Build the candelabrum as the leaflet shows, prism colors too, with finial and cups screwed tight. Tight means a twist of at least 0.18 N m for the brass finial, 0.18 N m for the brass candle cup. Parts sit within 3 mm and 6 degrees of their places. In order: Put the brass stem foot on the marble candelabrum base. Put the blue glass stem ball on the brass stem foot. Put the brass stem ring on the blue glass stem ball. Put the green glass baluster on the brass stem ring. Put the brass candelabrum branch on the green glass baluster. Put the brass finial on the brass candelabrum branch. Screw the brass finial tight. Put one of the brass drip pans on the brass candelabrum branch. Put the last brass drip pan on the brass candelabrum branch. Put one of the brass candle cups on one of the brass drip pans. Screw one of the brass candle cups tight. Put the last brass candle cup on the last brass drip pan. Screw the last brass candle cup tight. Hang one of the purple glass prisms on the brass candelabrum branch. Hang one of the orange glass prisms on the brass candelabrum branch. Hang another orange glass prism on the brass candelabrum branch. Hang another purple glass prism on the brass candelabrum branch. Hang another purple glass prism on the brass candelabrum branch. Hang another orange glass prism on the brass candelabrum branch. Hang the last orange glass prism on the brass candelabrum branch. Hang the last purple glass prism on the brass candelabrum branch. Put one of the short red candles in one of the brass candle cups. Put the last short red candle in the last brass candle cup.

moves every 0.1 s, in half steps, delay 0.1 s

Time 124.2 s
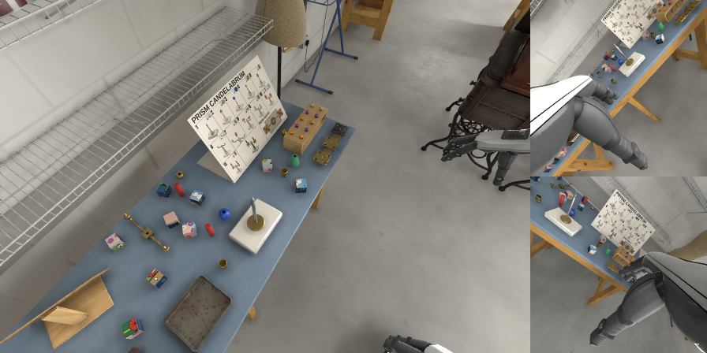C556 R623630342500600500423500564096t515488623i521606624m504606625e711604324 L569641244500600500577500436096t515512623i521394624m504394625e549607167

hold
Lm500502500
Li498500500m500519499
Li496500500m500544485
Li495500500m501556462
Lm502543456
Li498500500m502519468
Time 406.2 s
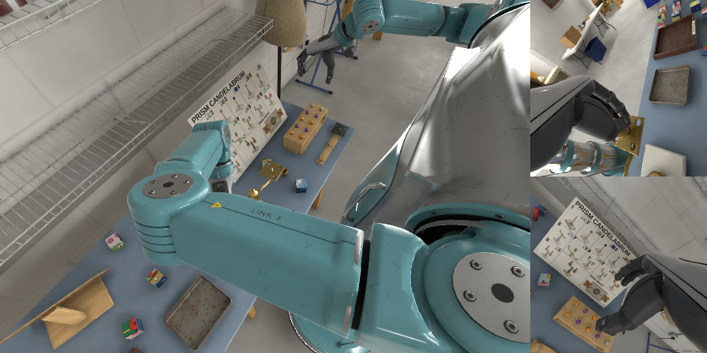C556 R538625427500600500414500551072t515503624i524590625m506590625e631587422 L474652319500600501481499598000t520457620i523448623m504441625e474571284

Li498512495
Lt498480490i497514494m499516492
hold
Lm498517492
L502500502500500500500
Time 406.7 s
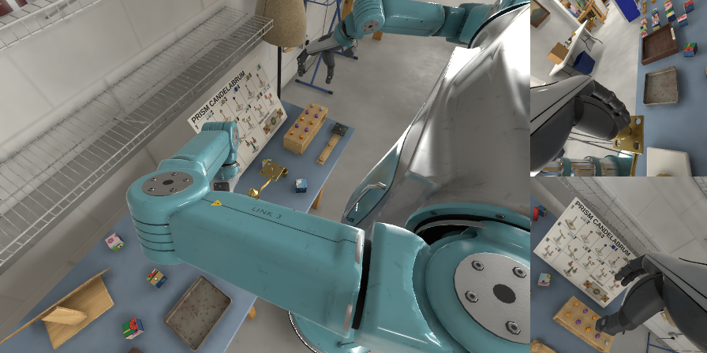C556 R538625427500600500414500551072t515503624i524590625m506590625e631587422 L474652319500600501495499600000t522455620i523446624m506443625e474570284

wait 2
L507498507t499480490i497515494
Lt499481491
Lt498485493i498511495m502513493
Lt497501500i501499499m502501497
Lt495520503i502486501m501488500
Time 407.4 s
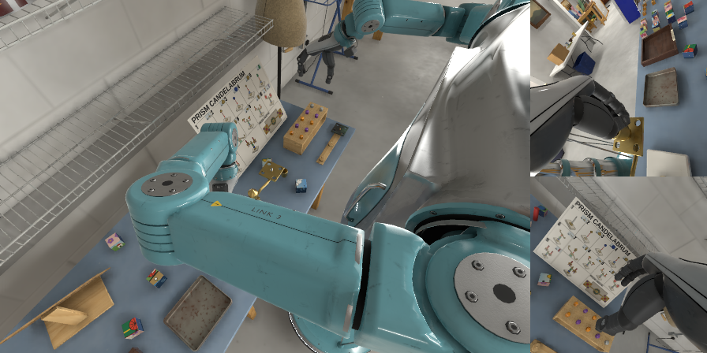C556 R538625427500600500414500551072t515503624i524590625m506590625e631587422 L474653319500600500495500600000t520455621i522446625m505444625e474570284

Lt495525503i501487501m501484500
Lt494525503i501484501m501485500
Lt493519501m501492500
Lt498506500i500495500m500498500
Lt500499501i500499500
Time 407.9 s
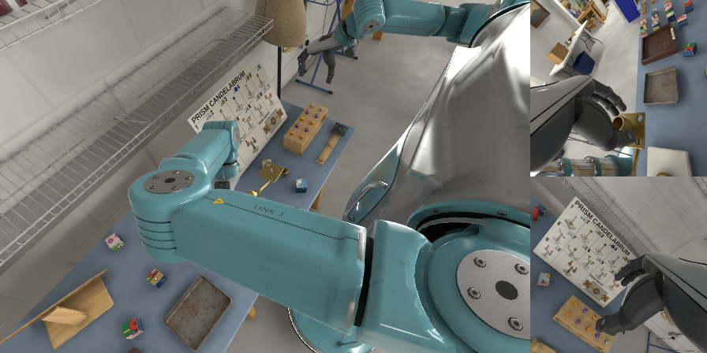C556 R538625428500600500414500551072t515503624i524590625m506590625e632587422 L475652320500600501495499600039t514482624i524428625m506427625e474570284

L502502502500496500500
L507502507500490500500t501496500
L509502508502464498500
L505500505502428498500
L502500500500402498500
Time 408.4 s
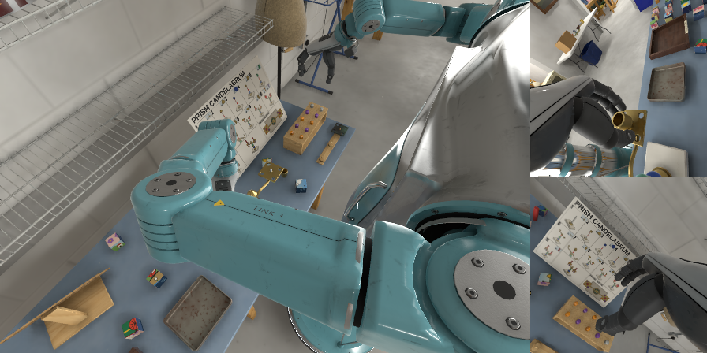C556 R538625428500600500414500551072t515503624i524590625m506590625e631587422 L476653321500600502477498597035t515478624i524428625m506428625e475572284

L500500500498394498500e491516468
L502502502498392498500
L502500502500392498500
L502500500500392498500e482506424
L500500500500394498500
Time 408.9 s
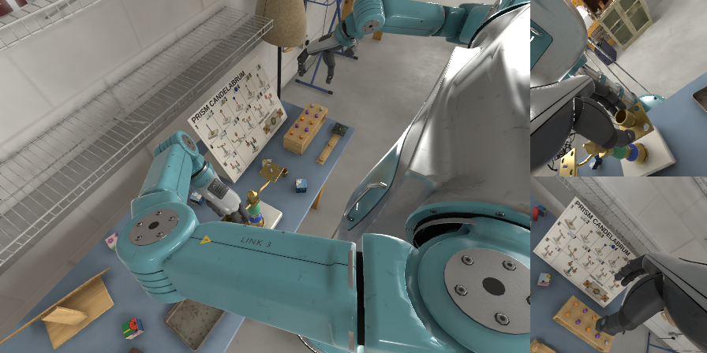C556 R538625428500600500414500551072t515503624i524590625m506590625e631587422 L476653321500600501407500536035t515478624i524428625m506428625e472577274

L502500500500394498500
L502500500500392498500e493498399
L502500500500392498500
L502500500500394498500
L504500501502402498500e503478423
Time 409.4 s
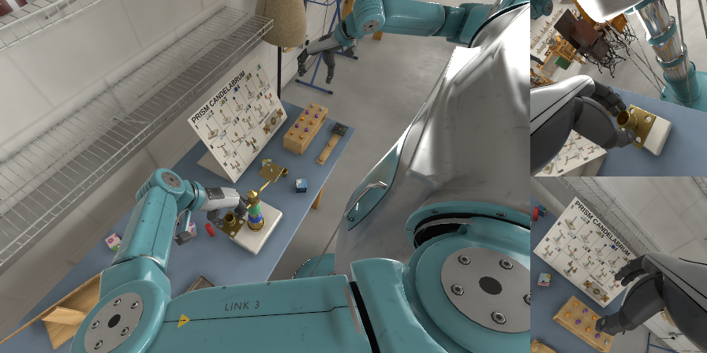C556 R538625427500600500414500551072t515503624i524590625m506590625e631587422 L476653322501600500418501443035t515478624i524428625m506428625e470576250

L502500502502418500500
L502500502500428500500e497460467
L504498501502446498500
L504498501502472498500
hold
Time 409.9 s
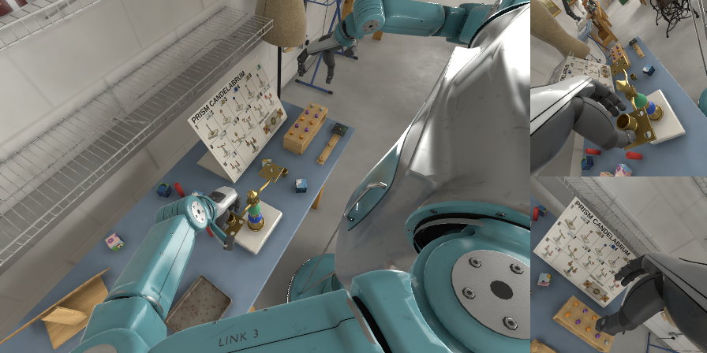C556 R538625427500600500414500551072t515503624i524590625m506590625e631587422 L477653322500600501469502405036t515479624i524428625m506428625e470569238

hold
hold
L501500494
L498498488
L498500489
L499500494
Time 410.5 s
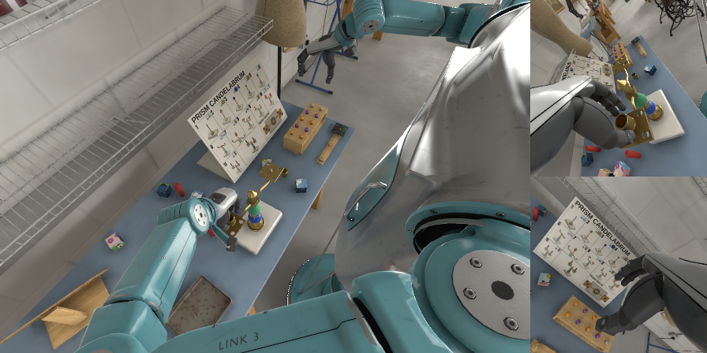C556 R538625427500600500414500551072t515503624i524590625m506590625e631587422 L477653321501600501470502404035t515478624i524428625m506428625e470568236

hold
hold
hold
Lt500496500i500505500m500504501
hold
Lt500496500i500505500m500504500
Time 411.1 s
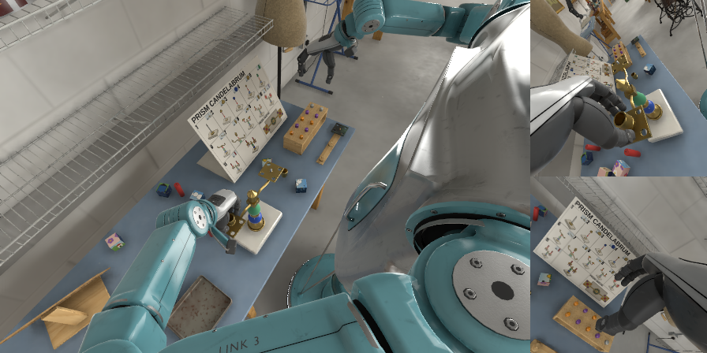C556 R538625427500600500414500551072t515503624i524590625m506590625e631587422 L477653320501600501470501404032t515477624i524430626m506429625e471568236

Lt500496500i500506500m500506500
Li500505500
Lt500497500i500506500m500505500
Lt500499500i500501499m500500499
Lt501489497i499507498m500506497
Lt502477492i498512496m500511495
Lt503468487i497517494m499516493
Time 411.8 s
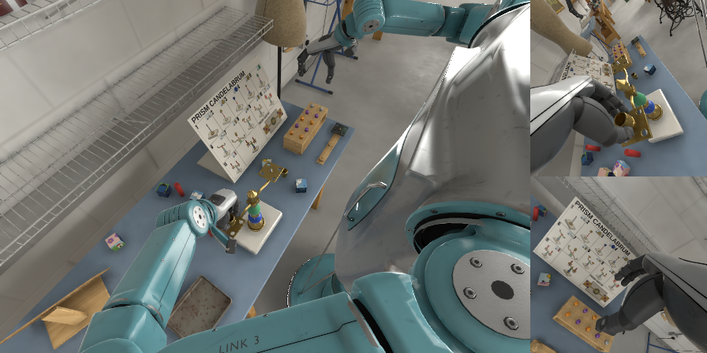C556 R538625427500600500414500551072t515503624i524590625m506590625e631587422 L477653320501600501470501404020t515471624i524437625m506436625e471568236

L500500500500512500500
L498500500500532502500i497517494m499516494
L498500500500546502500
L500500500500550500500
L500500500500552500500
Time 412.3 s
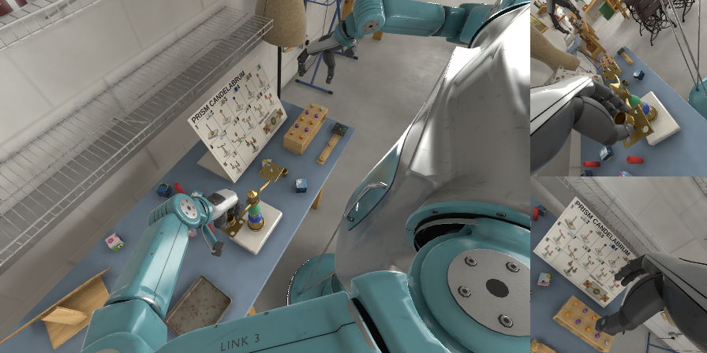C556 R538625427500600500414500551072t515503624i524590625m506590625e631587422 L476653320500600501449501414017t518469624i525437625m505438625e471571237

L500500498500552500500e496510536
L502500498500552500500t496471488i496518493m501513494
L502500498500552502500
L503500496500546502500t491472488i496519493
L503500494498532500500t489472488m501510495
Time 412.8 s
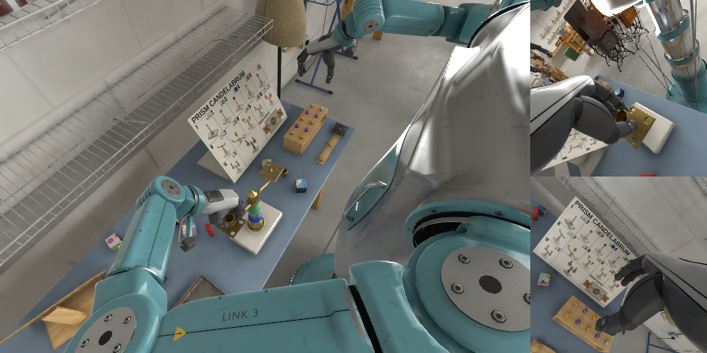C556 R538625428500600500414500551072t515503624i524590625m506590625e631587422 L476653321500600502417502445015t526468623i524436626m505441625e470575246

L500500498500492500500t487472488
hold
Lt485471488
hold
Lt485472487m501511494
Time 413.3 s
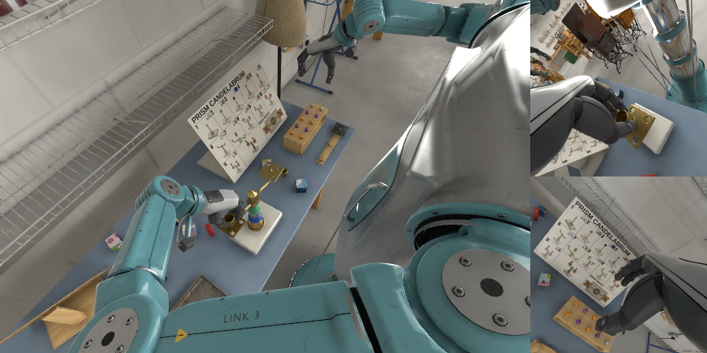C556 R538625427500600500414500551072t515503624i524590625m506590625e631587422 L476653321500600503417502444015t524469624i524436626m505440625e470576247

L500500498498498500500
L500500500500486500500
L500500500500476500500t484471487
L500500500500482500500
Lt485471487i497519493
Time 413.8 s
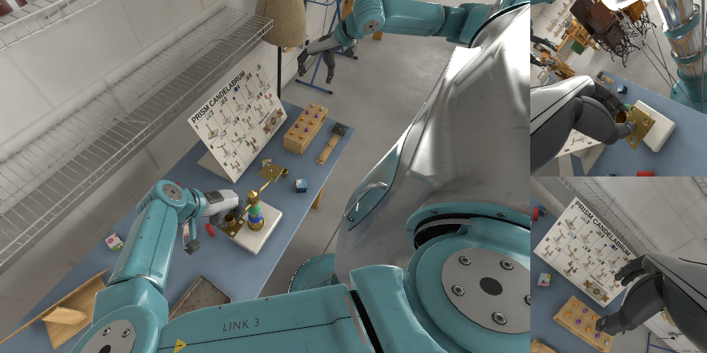C556 R538625427500600500414500551072t515503624i524590625m506590625e631587422 L476653320500600503425502434017t521469624i524436626m505438625e470575244

hold
hold
R498504500500498500500i500499500m500499500 Lt489472488i497517494
R493520491500492500500t500506500i500493500m500494500 Lt495487496i499508498m500506498
R487540484500482500500t500511500i500488500m500488500 Lt500501500i499500500m499500500
R478560474500474500500t500512500i500488500m500488500 Li500499500m500499500
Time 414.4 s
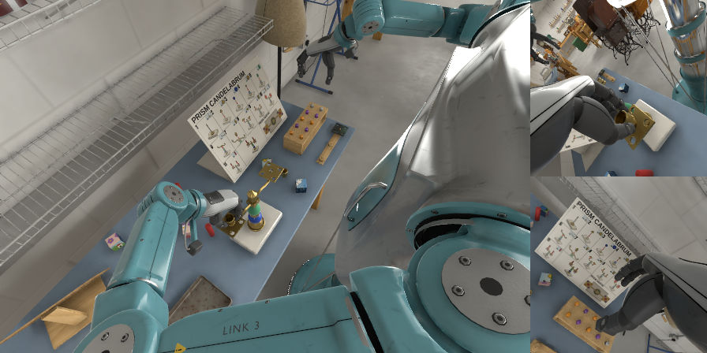C556 R538626427500600500413500549069t515504624i524588625m506589625e631588422 L476653320500600503426502433017t520470624i525436626m505438625e470575243

R473574467500466500500t500510500i500495500m500495500 Lt499501500i500498500m500498500
R471580465500464500500t500503500i500496500m500495500 Lt498501500i500498500m501497500
R472582463500462500500t500502500 L500494502t499502500i500497500m500496500
R472582463500462500500i500498500m500498500 L500472500t497508500i499491499m500491500
R471582465500464502500t501509499i500495500m500496499 L497448495t495511500m501491500e494466487
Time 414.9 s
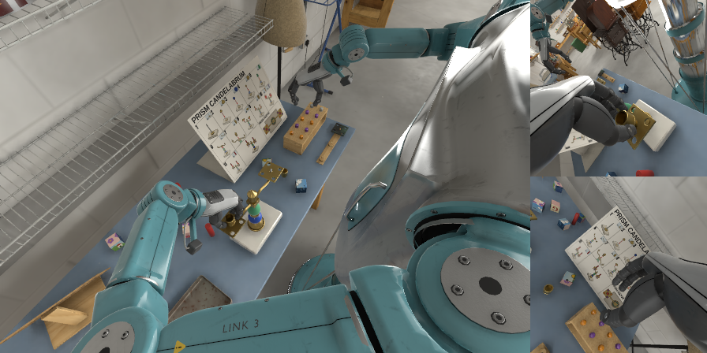C556 R531645418501600500402501522045t515516625i524576625m506576625e627597418 L476652321500600503425502434024t520473624i525433626m505435625e470575244

R472582463500464502500t500502500i500499500m500499500 L484434475498496500500t496507500i499494500
R472582463500462502500m501500500 L471436455498490500500
R472582463500462500500 L465452445498480498500t499499500
R470580462500464500500i500501500m500501500 L463468445498470498500i500501500
R470580462500464500500 L461474445498464500500
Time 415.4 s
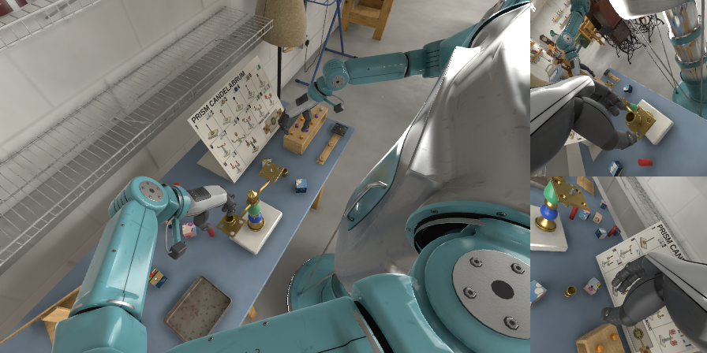C556 R524667409500600500401500488041t515519624i524575625m507575625e618606414 L471638313500600502430501429041t516482624i524425626m506426625e471566233

R471582465500462500500 L459474440498462500500
R475578467500464500500 L456472434498462500500e530476432
R478572472500468502500 L451470429498462500500e533478435
R485562481502480502500 L448470424498462500500e537482437
R493552491502492500500 L448470424498464500500e536484445
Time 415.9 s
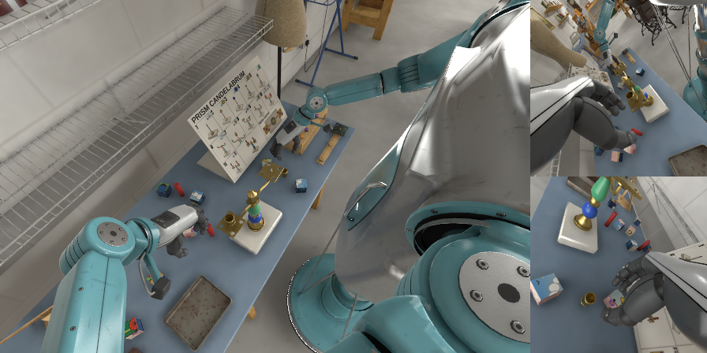C556 R517688399500600499410500457042t515519625i524575625m506575625e603613408 L460630296500600501458500409040t515481624i524426626m506426625e478561216

R499530496 L456474436498472500500
L469480454498480500500
L484490477
L495498493500496500500
hold
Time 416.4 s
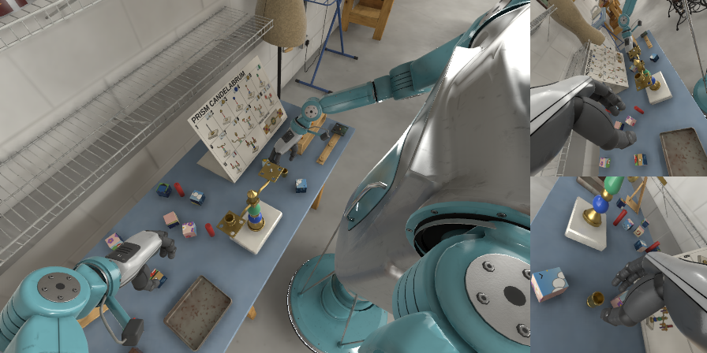C556 R516695398500600500411500454042t515519625i524575625m506575625e599615405 L450625282500600499479499402040t515481624i524426626m506426625e485559206

hold
R499518494
R500534486
R501544484
R500544488
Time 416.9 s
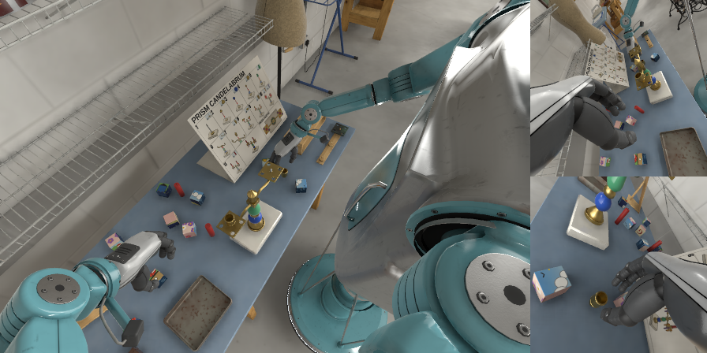C556 R516698397500600500411500454042t515519625i524575625m506575625e598616403 L450625282500600500480500402040t515481624i524426626m506426625e485559206

R499540494
R500532498
R500518500
hold
hold
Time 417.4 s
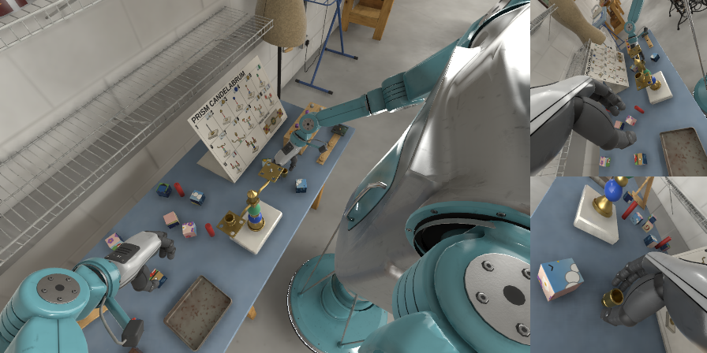C556 R516708395500600500411500454042t515519625i524575625m506575625e593619398 L450625282500600500480500402040t515481624i524426626m506426625e485559206

hold
Rt500505500i500495500m500495500
hold
Rt500505500i500495500
Rt500505500i500495500m500495500
Rt500504500i500495500m500495500
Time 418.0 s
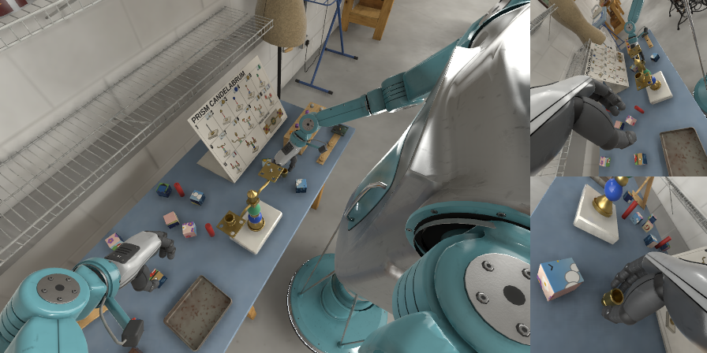C556 R516708395500600500411500454033t515523625i524570625m506571625e593619398 L450625282500600500480500402040t515481624i524426626m506426625e485559206

Rt500505500i500495500
Rt500505500i500495500m500495500
Rt500505500i500495500m500495500
Rt500500499i500499500
R500502500t500506498i499497499m500499499
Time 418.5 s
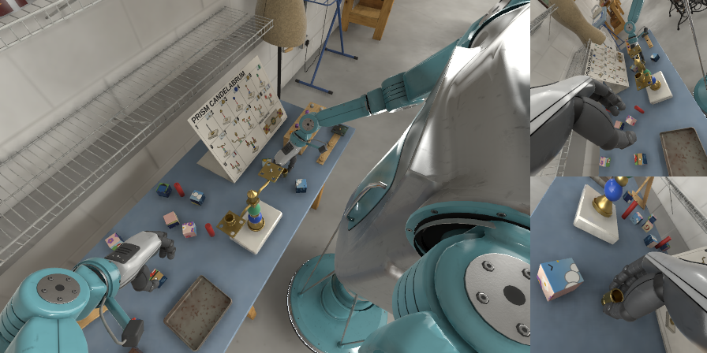C556 R516707395500600500411500454022t515528625i524564626m506564626e593619398 L450625282500600500480500402040t515481624i524426626m506426625e485559206

Rt501513496i499495498m500497498
Rt501518495i499493498m500495497
Ri499493498
Rt501515496i499492498m500493498
R500486500
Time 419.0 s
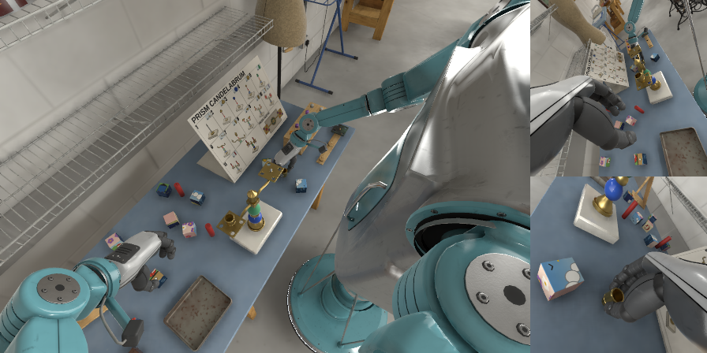C556 R516708395500600500411500454020t515530624i524564625m506564625e593619398 L450625282500600500480500402040t515481624i524426626m506426625e485559206

R498462500
R498438500500492500500
R499416496500478500500
R497404493500468500500
R495398493498464500500
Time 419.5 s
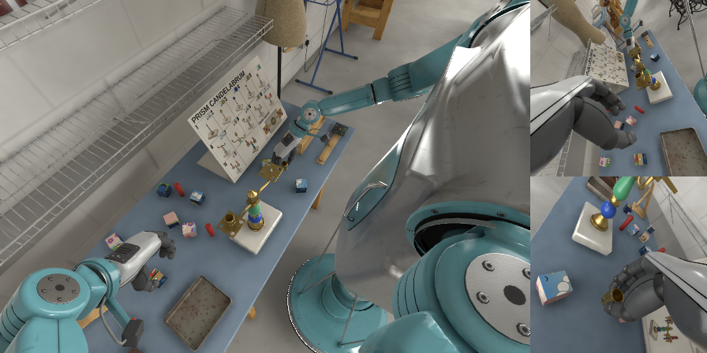C556 R516693395500600501416500445020t515530624i524563626m506564625e598616404 L450625282500600500480500402040t515481624i524426626m506426625e485559206

R493398493498462500500
R493398491498462500500
R492404486498462498500
R491412484500462498500
R486416477500462500500
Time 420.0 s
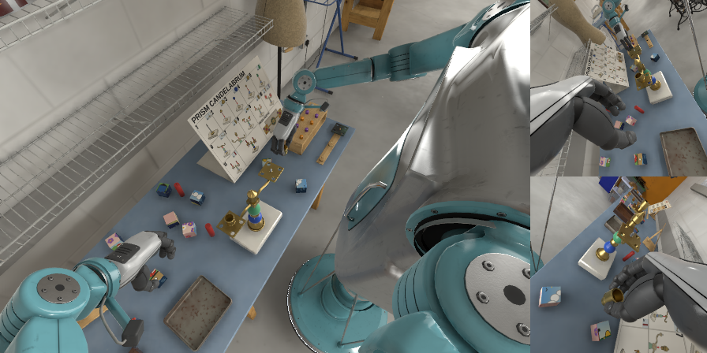C556 R514667392500600501439501421020t515530624i524563626m506564625e596607413 L450625282500600500480500402040t515481624i524426626m506426625e485559206

R479416466498464500500
R472420453498464500500
R463428441500464500500
R458440434500464500500
R461454432500464498500
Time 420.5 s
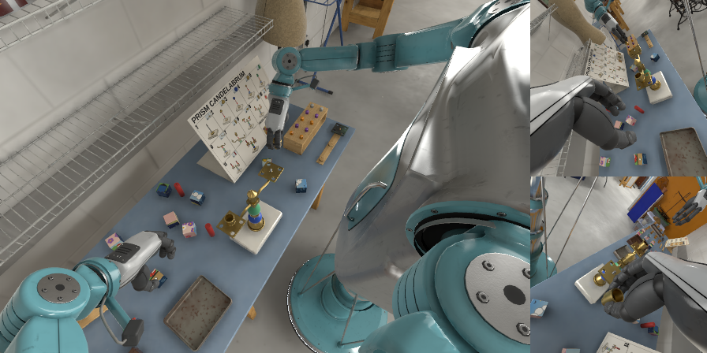C556 R507647381499600501468500405019t515530624i524563626m506564625e584601415 L450625282500600500480500402040t515481624i524426626m506426625e485559206

R461468432498464498500
R457480430498468500500
R462500439500476500500t503515496m499493497
R478524462
R491530484500496500500
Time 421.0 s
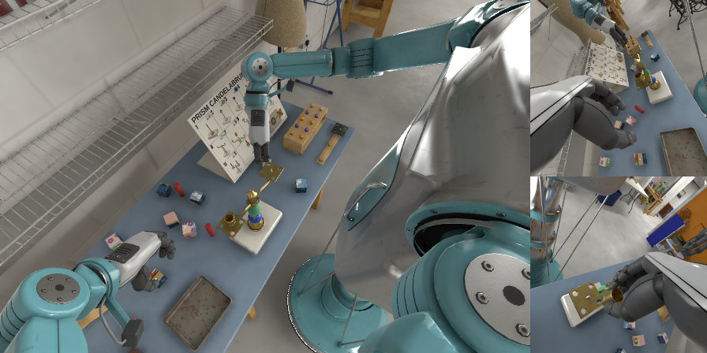C556 R497642364501600500495500400019t516530624i524564626m506564625e564598405 L450625282500600500480500402040t515481624i524426626m506426625e485559206

R499516496
hold
R500500500
Rt500514496i498492497
R504500501
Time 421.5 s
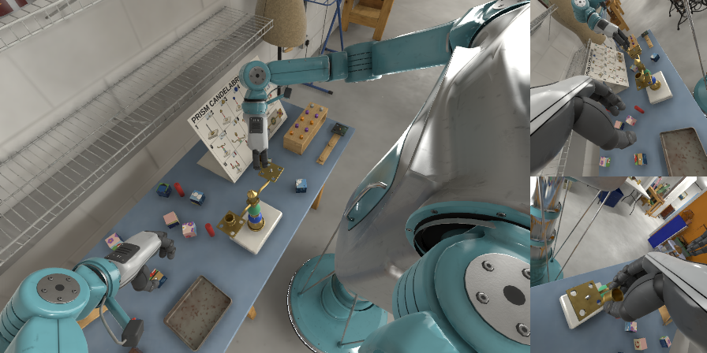C556 R497646362500600500496500400019t517530624i524564626m505564625e562599403 L450625282500600500480500402040t515481624i524426626m506426625e485559206

R520504501e520502516
R536510500
R535516500
R522518500
hold
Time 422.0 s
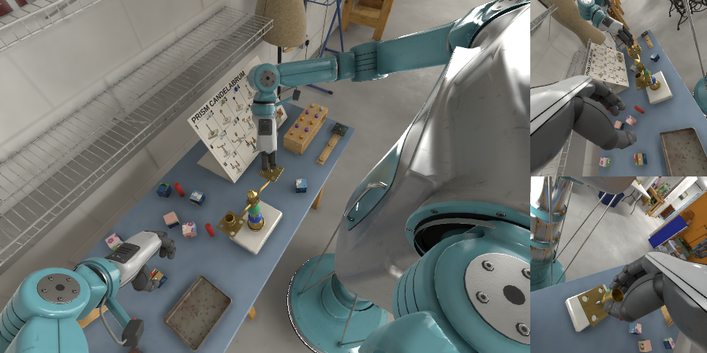C556 R503648363500600500496500400019t516530624i524564625m505564625e567601406 L451625282500600500480500402040t515481624i524426626m506426625e485559206

hold
hold
R500500500
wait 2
R500502500
R500504500
R500504500
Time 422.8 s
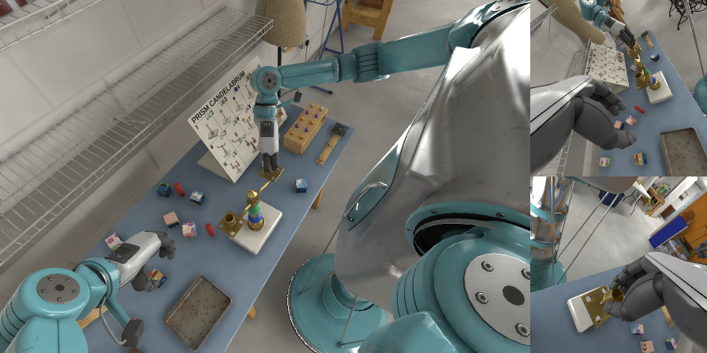C556 R503649363500600500496500400019t516530624i524564625m505564625e568602406 L450625282500600500480500402040t515481624i524426626m506426625e485559206

R500504500
R500504500t499514496m501493497
R500504500
R500504500
R500504500
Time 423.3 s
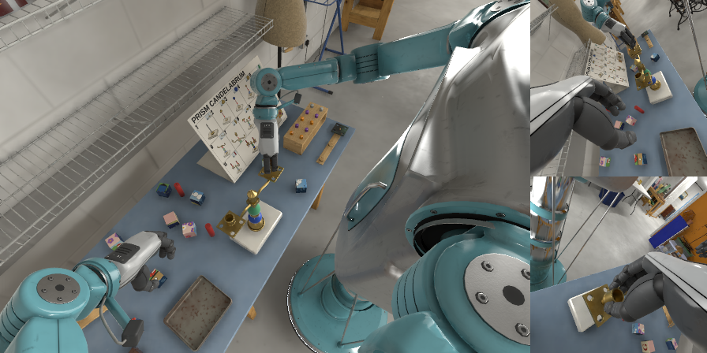C556 R503651363500600500496500400019t515530624i524563625m506564625e568602406 L450625282500600500480500402040t515481624i524426626m506426625e485559206

R500504500
R500504500
hold
hold
hold
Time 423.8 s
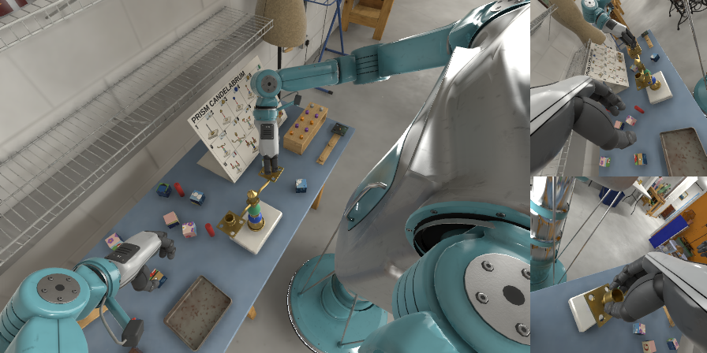C556 R503652363500600500496500400019t515529624i524563625m507564625e568603405 L450625282500600500480500402040t515481624i524426626m506426625e485559206

Rt501513496i499493498m499493497e499490508
Rt501512497m499494498e495472519
Rt501511497i499494499e491460527
Ri499495499m500495498e489456529
Re487454526
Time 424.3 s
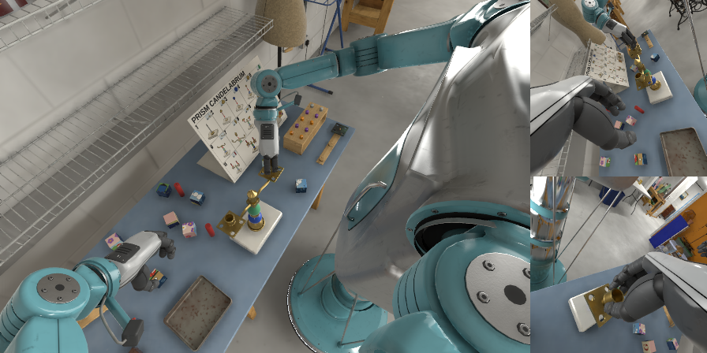C556 R503652363500600500496500400020t515529624i524563625m506564625e567598409 L450625282500600500480500402040t515481624i524426626m506426625e485559206

Rt501511497e486452522
R500500500500502500500t501510497e487454518
R500500500500530500500e510466526
R500502500500570500500
R500502500500590500500
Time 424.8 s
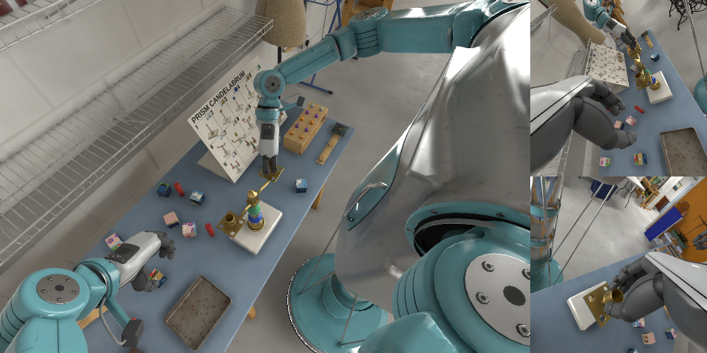C556 R503652363501600501481501402020t515529624i524563625m506564625e565587415 L450625282500600500480500402040t515481624i524426626m506426625e485559206

R502502500500588502500t501510498e544486530
R502502500500582500500
R502502500500580500500 L498500500
R502502498500582500500
R502502498500588500500
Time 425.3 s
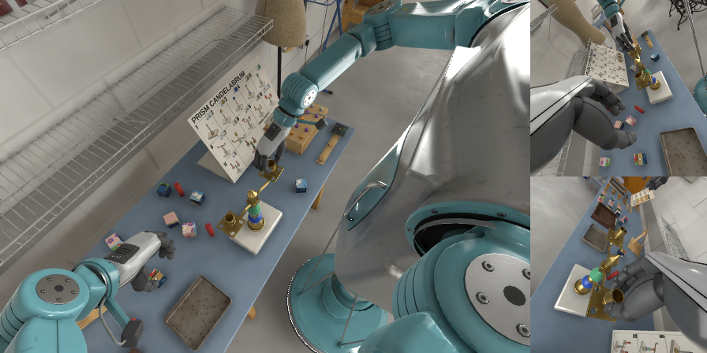C556 R504652362501600501418501443020t514529624i524563625m506564625e576586421 L450625282500600500480500402040t515481624i524426626m506426625e485559206

R500502500500598500500
R500502500502606500500
R500502500502610500500
R500502500502610500500e466566423
R500502500502610500500t503510497
